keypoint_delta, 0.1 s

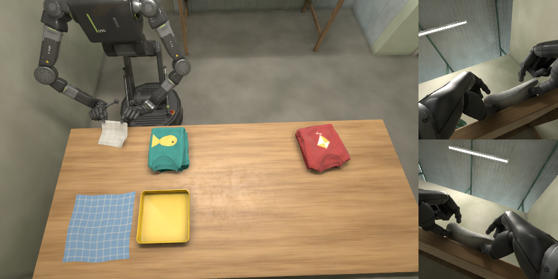R -564 1044 588, 48 2 -88, 0 -100 -2, 13, tips 15 27 124, 15 66 125, 7 43 75, -10 40 66, -22 39 60. L -461 1040 580, -40 2 -92, 0 100 2, 16, tips 15 -25 124, 15 -68 125, 7 -43 75, -10 -40 66, -22 -39 60. Base. Camera 1074, -1 91 42, 100 1 0

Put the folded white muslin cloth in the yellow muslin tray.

R500502499500491501500509501t501508498i501492498m500500498r500500498l501500498 L500503500500492501500508501t500492499i501507499m500500498r500500499l501500499 B500500500
